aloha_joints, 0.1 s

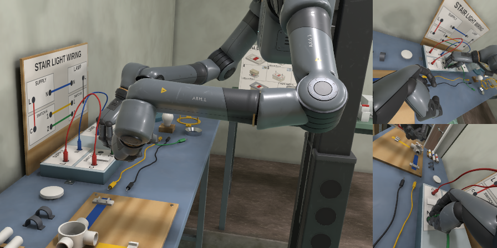R joints 30 13 -53 85 29 -57 0, 527 83 921, 1 -7 -100, 53 84 -5, 0, tips 18 38 123, 24 55 125, 6 51 125, -14 43 57. L joints -15 48 4 107 100 -73 22, 394 279 1006, -39 -83 -41, -87 19 45, 11, tips 18 -27 107, 26 -66 109, 6 -44 75, -13 -40 67. Torso joints 833. Base. Camera 194 1232 1366, 10 -95 -30, -99 -12 6
[-0.264, 0.841, 0.073, 1.870, 1.737, -1.280, 0.376, 0.12, 0.018, -0.027, 0.107, 0.026, -0.066, 0.109, 0.006, -0.044, 0.075, -0.013, -0.040, 0.067, 0.518, 0.221, -0.925, 1.480, 0.505, -1.002, -0.003, 0.00, 0.018, 0.038, 0.123, 0.024, 0.055, 0.125, 0.006, 0.051, 0.125, -0.014, 0.043, 0.057, 0.833, 0.000, 0.000, 0.000]

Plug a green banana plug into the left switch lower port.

[-0.261, 0.841, 0.072, 1.869, 1.736, -1.281, 0.378, 0.12, 0.018, -0.027, 0.107, 0.026, -0.066, 0.109, 0.006, -0.044, 0.074, -0.013, -0.040, 0.067, 0.512, 0.224, -0.933, 1.457, 0.520, -0.994, -0.011, 0.00, 0.020, 0.066, 0.109, 0.023, 0.038, 0.118, 0.006, 0.036, 0.116, -0.013, 0.043, 0.057, 0.832, 0.000, 0.000, 0.000]
